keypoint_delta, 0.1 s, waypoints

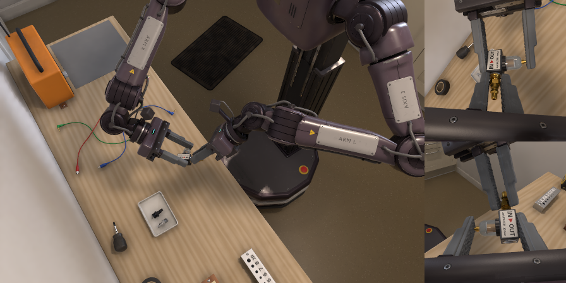R -67 913 436, 87 40 -28, -19 -26 -95, 54. L -37 897 420, -73 66 -20, 25 53 81, 15. Camera 1088, 1 89 46, 100 -1 0

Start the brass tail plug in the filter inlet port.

R499500501499498490501503508 L501499500504508511497493489
